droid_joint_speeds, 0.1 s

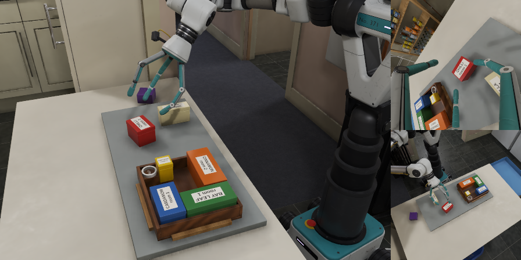R joints 71 75 -58 118 -116 68 38, 606 -302 141, 65 6 -76, -76 -7 -65, 104, tips 0 -59 199, 51 29 200, -50 29 199. Torso joints 292. Base. Camera 920 570 645, -40 -73 -55, -88 48 -1

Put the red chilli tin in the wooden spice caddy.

[-0.11, -0.13, -0.07, -0.15, -0.16, -0.13, 0.00, 0.40, 0.000, 0.000, 0.000, 0.000, 0.000, 0.000, 0.000, 0.000, 0.000, 0.000, 0.000, 0.000, 0.00]
